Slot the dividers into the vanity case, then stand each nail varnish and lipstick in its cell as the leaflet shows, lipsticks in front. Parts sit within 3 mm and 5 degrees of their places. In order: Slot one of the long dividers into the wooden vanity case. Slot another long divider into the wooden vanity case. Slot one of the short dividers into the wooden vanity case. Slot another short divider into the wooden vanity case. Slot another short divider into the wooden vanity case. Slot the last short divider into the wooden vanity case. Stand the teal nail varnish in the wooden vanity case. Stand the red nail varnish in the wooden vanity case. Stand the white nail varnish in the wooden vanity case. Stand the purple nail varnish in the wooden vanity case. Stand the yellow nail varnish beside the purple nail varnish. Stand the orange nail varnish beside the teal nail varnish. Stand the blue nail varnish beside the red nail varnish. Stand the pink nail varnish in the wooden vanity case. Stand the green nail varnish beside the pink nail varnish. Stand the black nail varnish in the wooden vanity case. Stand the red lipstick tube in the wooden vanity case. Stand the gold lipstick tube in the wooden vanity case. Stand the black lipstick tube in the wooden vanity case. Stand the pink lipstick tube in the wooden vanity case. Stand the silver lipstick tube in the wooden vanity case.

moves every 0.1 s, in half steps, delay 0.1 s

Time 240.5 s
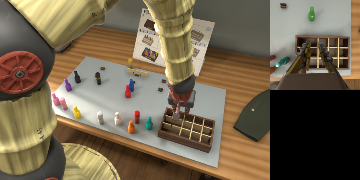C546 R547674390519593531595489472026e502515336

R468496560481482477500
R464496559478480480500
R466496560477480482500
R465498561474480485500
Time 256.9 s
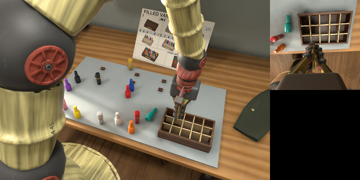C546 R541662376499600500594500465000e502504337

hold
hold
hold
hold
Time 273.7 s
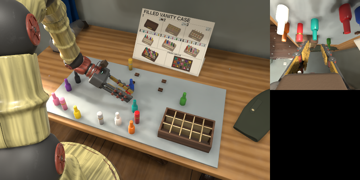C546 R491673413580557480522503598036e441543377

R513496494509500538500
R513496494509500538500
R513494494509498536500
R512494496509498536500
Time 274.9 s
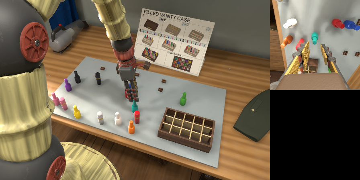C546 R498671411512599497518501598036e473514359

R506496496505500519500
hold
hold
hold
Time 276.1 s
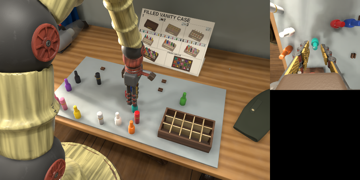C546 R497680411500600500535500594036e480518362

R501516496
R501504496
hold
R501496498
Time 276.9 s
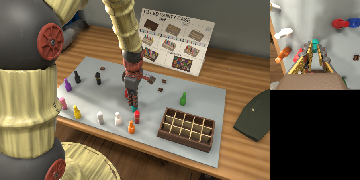C546 R497684411500600499535500594015e481522364

R503454497
R512426492
R521412480
R540410470
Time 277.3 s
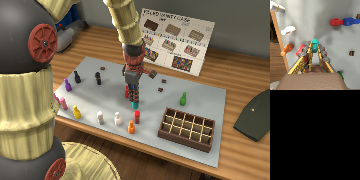C546 R498676410500600500535500594014e480516360

R559424461
R575448452
R585468448
R589486443
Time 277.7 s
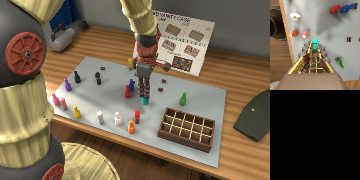C546 R512659401500600500535500594014e482506348

R592492442
R591496439
R591496439
R591498439
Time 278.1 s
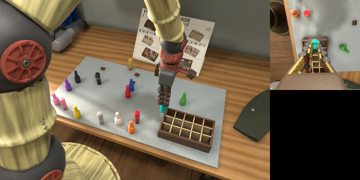C546 R531658390499600500535500594014e492505341

R590498441
R590498441
R590498441
R588500440
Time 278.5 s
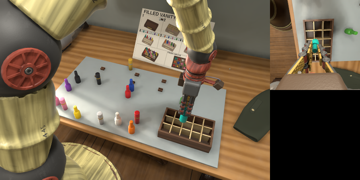C546 R550658377499600500535500594014e501506334

R587502442
R578520449
R566538457
R538546474
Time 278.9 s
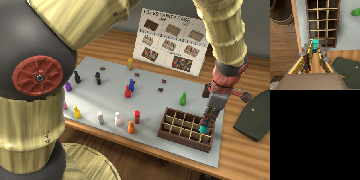C546 R568661366499600500535500594014e512510329

R513540488
R499522497
hold
hold
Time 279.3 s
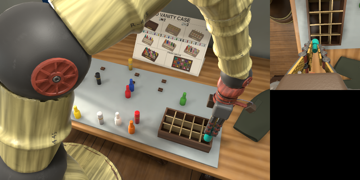C546 R571668364500600500535500594014e518515330

hold
hold
hold
hold
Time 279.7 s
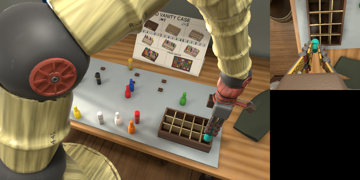C546 R571668364500600500535500594014e518515330

R496498500
hold
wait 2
R496506500
R493520502
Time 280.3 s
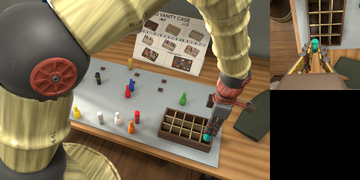C546 R571669364500600500535500594014e518516330

R493538502
R496546500
R498540499
R499526497
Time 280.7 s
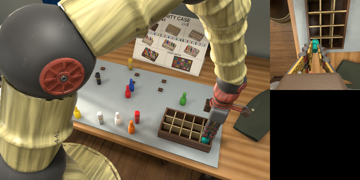C546 R570676364500600500535501594014e521521333

R499512497
R496504499500502500513
hold
R496498499500500500500
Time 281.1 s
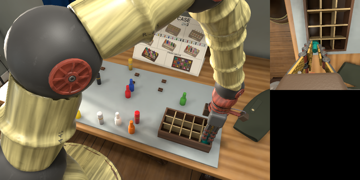C546 R571681364500600500535500594014e523523333

hold
R498498499
hold
hold
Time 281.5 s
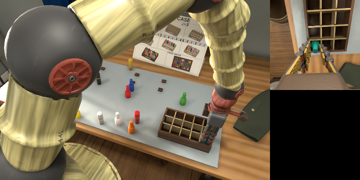C546 R571681364500600500535500594028e523524334

hold
hold
hold
R496494499
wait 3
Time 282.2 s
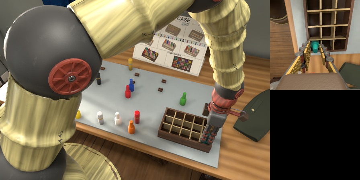C546 R571681364500600500535500594028e522523333

R498476499
R495454502
R475446520501504498500
R448456540500508500509
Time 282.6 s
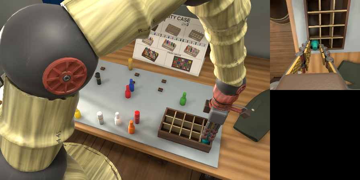C546 R570675365500600500536500593028e521520332

R427474559500512500500
R416490570500516500500
R413498573500516500500
R413498573501516503500
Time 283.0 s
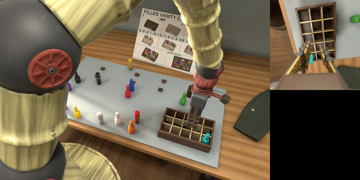C546 R555671378501600500545500590028e511515338

R413498573501516503500
R411496572502516501500
R411498572502514501500
R411498572502514501500
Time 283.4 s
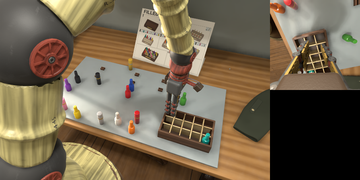C546 R539671392501600499554500584037e501515347

R413498573501516503500
R413496573501516503500
R413498573502516501500
R413498573502516501500
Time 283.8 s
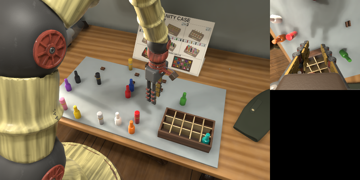C546 R518671410501600499564500577037e490516355

R415496574501516503500
R415496574501516503500
R416498572502514501500
R420498565504514501500
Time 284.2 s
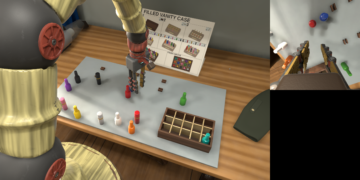C546 R499671426501600499573500569037e480518364

R440502547503512503500
R464506531
R487504512501502503500
hold
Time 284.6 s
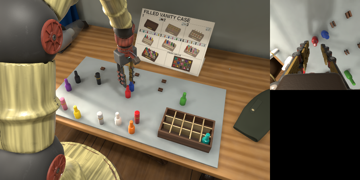C546 R488672435500600499577500564037e473522370

R501496498
hold
hold
hold
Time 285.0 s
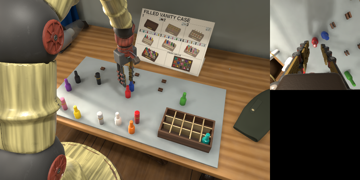C546 R488672435500600500577500564037e473522370

R503498497
hold
hold
R501496496
hold
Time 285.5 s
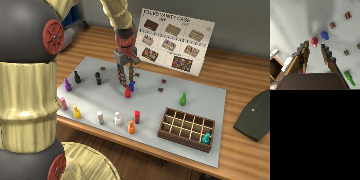C546 R488672435500600500577500564037e473522370

hold
R501514496
R502532494
R500546494
R501542496501500498463
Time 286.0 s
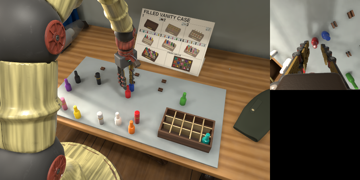C546 R489677435499600500577501564037e474524371

R500530496
R501516498
hold
hold
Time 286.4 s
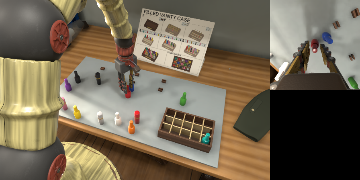C546 R488684435500600500577500564030e474529374

hold
hold
hold
hold
